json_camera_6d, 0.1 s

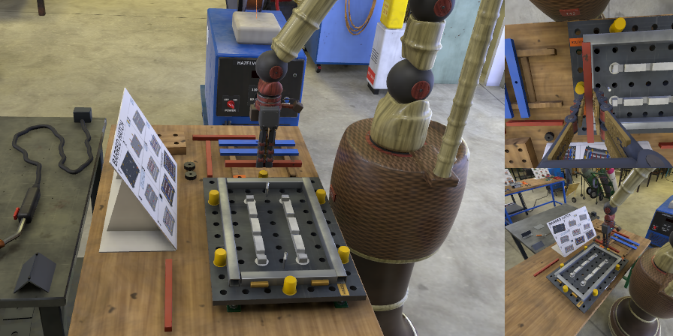R 32 -26 1573, -6 84 53, 11 54 -84, 15. Base. Camera 933, 7 -85 -52
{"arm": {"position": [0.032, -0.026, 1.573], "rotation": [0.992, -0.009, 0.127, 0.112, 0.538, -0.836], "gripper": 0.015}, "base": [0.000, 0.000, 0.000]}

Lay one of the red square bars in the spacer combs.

{"arm": {"position": [0.041, 0.002, 1.536], "rotation": [0.991, -0.010, 0.132, 0.118, 0.530, -0.840], "gripper": 0.000}, "base": [0.000, 0.000, 0.000]}
